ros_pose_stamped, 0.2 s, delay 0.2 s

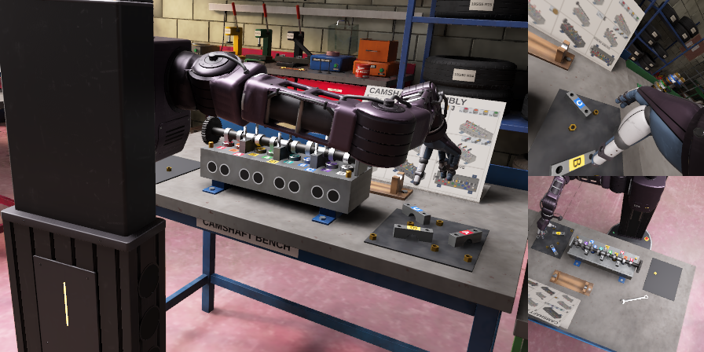R 362 -542 129, 0 1 -100, 82 -57 -1, 81, tips 13 -11 103, 20 89 104, 5 90 105, -8 34 56, -18 33 50. Base. Camera -731 -566 445, 89 34 -31, 37 -93 5
pose: {position: {x: 0.3618, y: -0.5420, z: 0.1293}, orientation: {x: -0.885, y: -0.465, z: -0.003, w: 0.004}}
gripper: {position: 0.0806}
thumb: {thumb_x: 0.0129, thumb_y: -0.0106, thumb_z: 0.1032}
index: {index_x: 0.0200, index_y: 0.0893, index_z: 0.1040}
middle: {middle_x: 0.0049, middle_y: 0.0899, middle_z: 0.1053}
ring: {ring_x: -0.0083, ring_y: 0.0340, ring_z: 0.0556}
little: {little_x: -0.0175, little_y: 0.0330, little_z: 0.0501}
base: {forward: 0.0000, left: 0.0000, turn_left: 0.000}

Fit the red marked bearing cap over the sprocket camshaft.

pose: {position: {x: 0.3466, y: -0.6250, z: 0.0725}, orientation: {x: -0.907, y: -0.421, z: -0.003, w: 0.000}}
thumb: {thumb_x: 0.0131, thumb_y: -0.0104, thumb_z: 0.1032}
index: {index_x: 0.0200, index_y: 0.0896, index_z: 0.1049}
middle: {middle_x: 0.0050, middle_y: 0.0900, middle_z: 0.1047}
ring: {ring_x: -0.0084, ring_y: 0.0343, ring_z: 0.0557}
little: {little_x: -0.0173, little_y: 0.0331, little_z: 0.0502}
base: {forward: 0.0000, left: -0.0001, turn_left: 0.000}
